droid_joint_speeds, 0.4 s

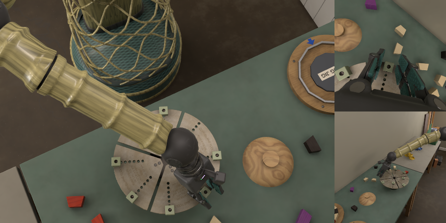R joints 127 22 40 90 115 36 28, 922 -84 136, 43 19 -88, 40 -92 0, 38. Torso joints 587. Camera 1025 -251 1290, -29 14 -95, 42 91 0

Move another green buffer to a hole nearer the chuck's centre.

[0.00, 0.00, 0.00, 0.00, 0.00, 0.00, 0.00, 1.00, 0.000]
